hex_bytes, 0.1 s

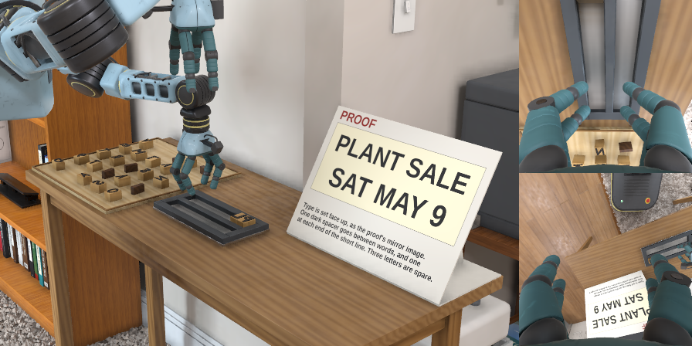R -112 310 1335, 0 100 0, -30 0 95, 112, tips 19 -66 131, 19 66 131, -19 66 131, -19 -66 131. L -143 664 1752, 0 100 3, -78 2 -62, 43, tips 18 29 131, 19 -30 131, -19 -29 131, -19 29 131. Base. Camera 736, 0 34 94, 100 0 0

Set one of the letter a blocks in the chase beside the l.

8008008008008008000008008008008008008008008008008008008006778538167FD7F58159E3800800800800800800800800800800800800800800800
